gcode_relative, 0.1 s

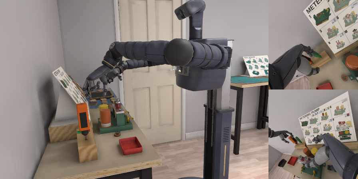R 509 -195 253, -1 91 -42, 100 1 0, 85, tips 15 -4 125, 24 97 126, 6 97 125, -10 40 66, -21 39 60. L 621 124 237, 0 0 -100, -100 -4 0, 50, tips 15 -15 125, 24 -80 126, 6 -81 125, -10 -40 65, -22 -39 59. Base. Camera 644 990 426, -22 -95 -20, -97 23 -5

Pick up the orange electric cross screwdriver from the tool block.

T1 G91 G1 X0.0 Y0.0 Z0.0 A0.0 B0.0 C0.0 S85.0
T2 G91 G1 X11.1 Y17.5 Z6.3 A0.0 B0.0 C0.0 S55.5
